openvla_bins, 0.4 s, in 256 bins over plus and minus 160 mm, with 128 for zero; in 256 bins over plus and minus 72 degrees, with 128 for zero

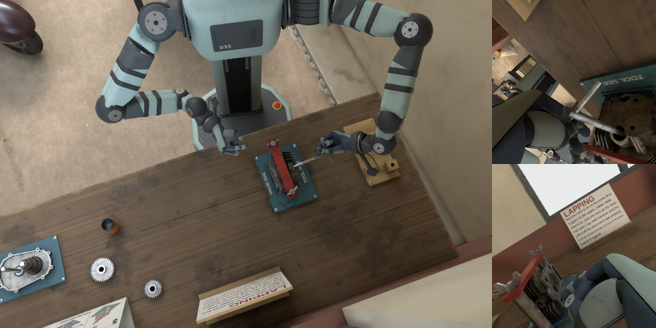R -1 -57 1315, 98 20 9, -16 94 -29, 0, tips 17 37 67, 15 40 104, 5 37 62, -8 34 55. L 216 -35 1264, -91 38 19, 5 54 -84, 0, tips 12 -52 97, 18 -35 102, 3 -24 94, -9 -37 47. Base. Camera 1335, -2 -31 -95

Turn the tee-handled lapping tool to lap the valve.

128 128 128 128 128 128 0 128 128 128 128 128 128 128 128 128 128 128 128 127 126 123 143 122 124 0 128 128 128 128 128 128 128 128 128 128 128 128 128 128 128
